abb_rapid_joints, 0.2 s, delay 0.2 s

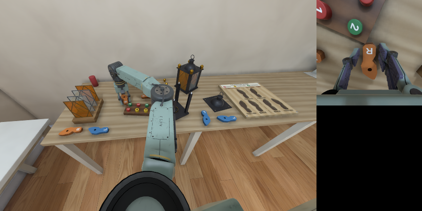R joints 26 92 -89 63 -88 91 -150, 875 56 32, 0 0 -100, -10 99 0, 47. Torso joints 599. Base. Camera 235 -22 571, 68 -19 -71, -27 -96 0
MoveAbsJ [26.4,91.8,-89.4,62.5,-88.4,91.4,-149.6], vmax, fine, tool0;
g_MoveTo 46.8;
Set_torso [598.6];
Set_base [0.0,0.0,0.0];

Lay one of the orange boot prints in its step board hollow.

MoveAbsJ [26.4,91.4,-89.7,62.5,-88.6,91.0,-149.7], vmax, fine, tool0;
g_MoveTo 21.8;
